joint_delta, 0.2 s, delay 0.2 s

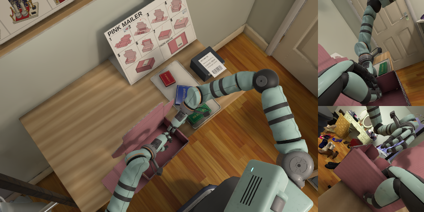R joints 107 50 -121 92 -3 37 65, 492 -58 886, -2 24 -97, -6 97 24, 5, tips 12 32 103, 17 50 104, 3 50 102. L joints 57 49 -40 114 106 -62 15, 446 21 977, -12 -39 -91, -39 86 -32, 14, tips 13 -24 104, 18 -50 106, 3 -51 105. Torso joints 219. Base. Camera 217 257 2222, 28 -23 -93, -64 -77 0

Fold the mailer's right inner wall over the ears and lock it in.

R496499502499501499498495t501512496i499489495m501491495 L588394425452440450444486t500493500i500508500m500508500 B500500500
